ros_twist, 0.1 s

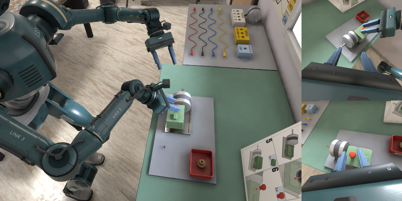R 597 36 881, 65 34 -68, 46 -89 0, 33. L 544 201 943, 41 -59 -70, -82 -57 0, 60. Base. Camera 635 -497 1531, -16 63 -76, 98 18 -5

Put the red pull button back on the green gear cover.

right_twist: {linear: {x: -0.071, y: -0.038, z: 0.131}, angular: {x: 0.00, y: 0.00, z: 0.00}}
right_gripper: {position: 0.033}
left_twist: {linear: {x: 0.000, y: 0.000, z: 0.000}, angular: {x: 0.00, y: 0.00, z: 0.00}}
left_gripper: {position: 0.060}
cmd_vel: {linear: {x: 0.000, y: 0.000}, angular: {z: 0.00}}
